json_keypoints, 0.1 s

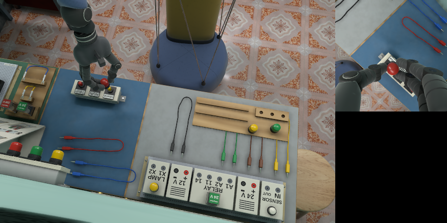R 621 -291 143, 26 9 -96, 57 -82 7, 17, tips 0 -19 176, 15 20 178, -15 21 178. Base. Camera 1008 -26 949, -34 -5 -94, -9 100 -2
{"arm": {"points": [590.5, -302.0, 258.7, 610.8, -276.0, 141.9, 631.7, -306.2, 144.6], "thumb": [0.0, -19.1, 176.5], "index": [15.2, 19.8, 177.9], "middle": [-15.2, 20.5, 178.4]}, "base": [0.0, 0.0, 0.000]}

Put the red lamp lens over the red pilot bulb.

{"arm": {"points": [587.5, -357.5, 252.1, 606.3, -333.0, 135.6, 619.0, -350.7, 136.0], "thumb": [0.0, -11.5, 173.6], "index": [15.2, 13.9, 176.0], "middle": [-15.2, 14.2, 176.4]}, "base": [-0.1, 0.0, 0.000]}
